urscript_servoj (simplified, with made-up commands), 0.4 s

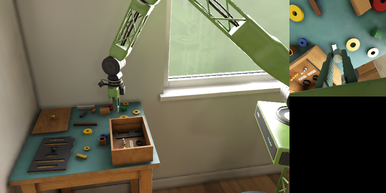R joints 3 46 106 0 28 -5, 848 -41 85, 1 0 -100, 3 -100 0, 19. Torso joints 669. Base. Camera 494 939 681, 19 -87 -45, -98 -21 0
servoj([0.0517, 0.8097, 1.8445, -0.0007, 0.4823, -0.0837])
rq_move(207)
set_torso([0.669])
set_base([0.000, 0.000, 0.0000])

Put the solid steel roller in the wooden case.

servoj([-0.0348, 0.7183, 1.9988, 0.0026, 0.4250, -0.0006])
rq_move(232)
set_base([0.000, 0.000, 0.0001])
